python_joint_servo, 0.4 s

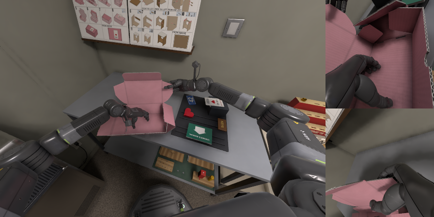R joints 68 50 -71 86 95 -27 77, 624 -156 993, 16 95 -26, 89 -25 -39, 50, tips 15 14 124, 21 80 125, 4 79 125, -12 80 121, -28 82 109. L joints 63 29 -74 85 72 -52 -13, 513 30 817, 1 -1 -100, -45 90 -1, 81, tips 15 1 125, 21 -94 125, 4 -95 125, -13 -95 122, -27 -95 107. Torso joints 290. Base. Head -12 44. Camera 92 -18 1381, 67 -15 -73, -21 -98 1
right.servo_j([1.189, 0.879, -1.235, 1.493, 1.652, -0.471, 1.350])
right.gripper.move(0.050)
right.move_thumb(0.015, 0.014, 0.124)
right.move_index(0.021, 0.080, 0.125)
right.move_middle(0.004, 0.079, 0.125)
right.move_ring(-0.012, 0.080, 0.121)
right.move_little(-0.028, 0.082, 0.109)
left.servo_j([1.095, 0.501, -1.292, 1.489, 1.259, -0.901, -0.230])
left.gripper.move(0.081)
left.move_thumb(0.015, 0.001, 0.125)
left.move_index(0.021, -0.094, 0.125)
left.move_middle(0.004, -0.095, 0.125)
left.move_ring(-0.013, -0.095, 0.122)
left.move_little(-0.027, -0.095, 0.107)
torso.move(0.290)
base.move(0.000, 0.000, 0.000)
head.move(-0.209, 0.777)

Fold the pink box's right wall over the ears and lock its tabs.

right.servo_j([1.194, 0.875, -1.238, 1.494, 1.642, -0.471, 1.363])
right.move_little(-0.027, 0.082, 0.109)
left.servo_j([1.091, 0.500, -1.296, 1.484, 1.260, -0.900, -0.234])
left.move_thumb(0.014, 0.000, 0.125)
left.move_index(0.021, -0.093, 0.125)
left.move_middle(0.004, -0.097, 0.125)
left.move_little(-0.028, -0.096, 0.107)
